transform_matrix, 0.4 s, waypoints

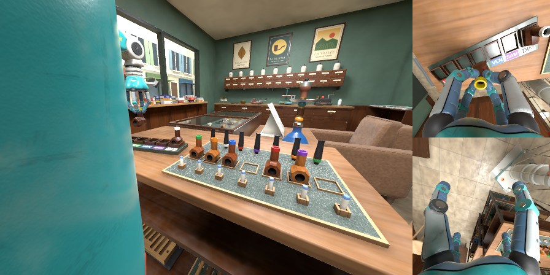R 341 -299 1128, 0 1 -100, 0 100 1, 126, tips 0 -73 123, 72 0 123, 0 72 123, -72 0 123. L 194 701 1012, 1 -1 -100, 90 -43 1, 14, tips 0 12 123, 14 0 123, 0 -15 123, -14 0 123. Base. Head 58 16. Camera 126 80 1065, 50 82 -28, 85 -53 0
right matrix: -1.000 -0.002 -0.003 0.341 -0.002 1.000 0.005 -0.299 0.003 0.005 -1.000 1.128; gripper: 0.126; thumb: 0.000 -0.073 0.123; index: 0.072 0.000 0.123; middle: 0.000 0.072 0.123; ring: -0.072 0.000 0.123
left matrix: 0.430 0.903 0.012 0.194 0.903 -0.430 -0.008 0.701 -0.002 0.015 -1.000 1.012; gripper: 0.014; thumb: 0.000 0.012 0.123; index: 0.014 0.000 0.123; middle: 0.000 -0.015 0.123; ring: -0.014 0.000 0.123
base: 0.000 0.000 0.000
head: 1.018 0.287

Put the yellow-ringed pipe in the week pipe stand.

left matrix: 0.414 0.910 0.009 0.162 0.910 -0.414 0.004 0.754 0.008 0.007 -1.000 0.975; gripper: 0.000; thumb: 0.000 0.005 0.119; index: 0.004 0.000 0.118; middle: 0.000 -0.004 0.118; ring: -0.003 0.000 0.118
